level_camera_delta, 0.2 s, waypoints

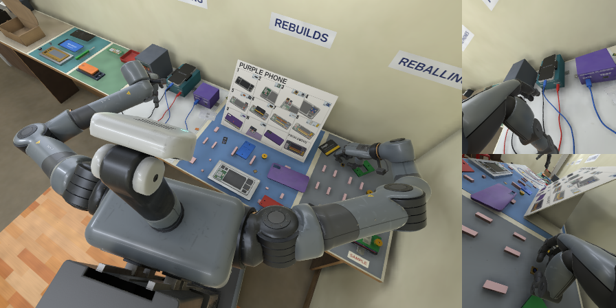R 492 827 467, 0 100 0, -74 0 67, 8, tips 17 29 107, 25 63 109, 6 44 75, -13 40 67. L -316 701 735, 0 100 -1, 9 -1 -100, 96, tips 17 13 122, 29 -106 123, 6 -107 125, -18 -107 121. Base. Camera 843, 1 85 52, 100 -1 0

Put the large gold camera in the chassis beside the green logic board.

R500502502500500500501t501501500i500500499m500500501r500500501 L499500500 B500500500
